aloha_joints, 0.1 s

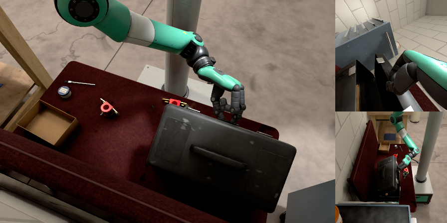R joints -132 -31 87 -87 -82 96, 183 264 244, 70 35 -62, 19 75 64, 10, tips 23 36 152, 23 79 153, 9 54 89. Camera 543 188 844, -46 -15 -88, -36 93 2
[-2.312, -0.542, 1.518, -1.525, -1.437, 1.682, 0.09, 0.023, 0.036, 0.152, 0.023, 0.079, 0.153, 0.009, 0.054, 0.089]

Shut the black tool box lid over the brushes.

[-2.446, -0.496, 1.357, -1.535, -1.476, 1.810, 0.19, 0.021, 0.027, 0.154, 0.022, 0.087, 0.155, 0.009, 0.054, 0.093]
